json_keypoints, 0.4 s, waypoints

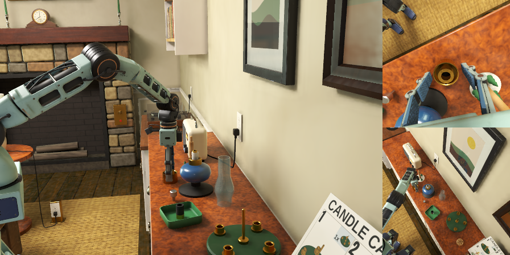R 616 173 37, -1 0 -100, 46 89 -1, 79. Camera 145 -1065 542, 40 88 -24, 91 -42 -3
{"arm": {"points": [617.4, 173.7, 157.3, 593.5, 129.1, 37.7, 638.9, 217.3, 36.9]}}

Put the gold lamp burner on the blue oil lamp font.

{"arm": {"points": [617.2, 173.6, 149.3, 593.5, 129.1, 29.7, 638.9, 217.2, 29.0]}}
